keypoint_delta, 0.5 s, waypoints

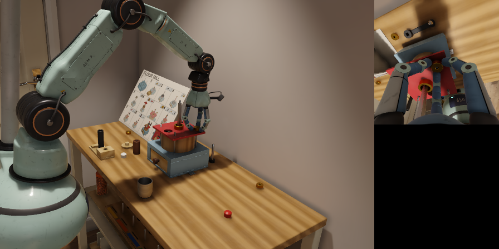R 62 472 1204, 0 100 0, -26 0 -97, 26, tips 0 -21 147, 19 10 147, -18 11 146. Base. Camera 641, 2 36 93, 100 -5 0

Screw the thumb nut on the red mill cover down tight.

R500500500446500488554500512t500495500i503502500m497502500 B500500500
